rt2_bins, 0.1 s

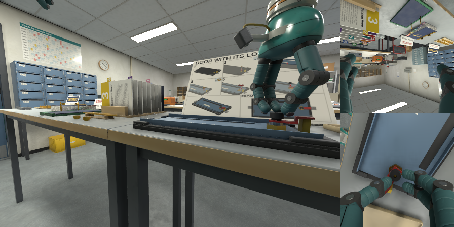R 455 21 55, 0 2 -100, 82 57 1, 15, tips 0 -17 144, 12 16 145, -12 15 146. L 206 578 335, 65 58 -50, -63 78 8, 126, tips 0 75 145, 12 -74 147, -12 -74 147. Base. Camera 166 54 62, 81 58 -9, 58 -81 0

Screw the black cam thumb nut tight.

0 125 128 127 128 128 141 242 128 127 128 128 128 128 128 129 128 128 128 128 128 128 128 0 128 128 128 128 128 128 128 128 128 128 128 128
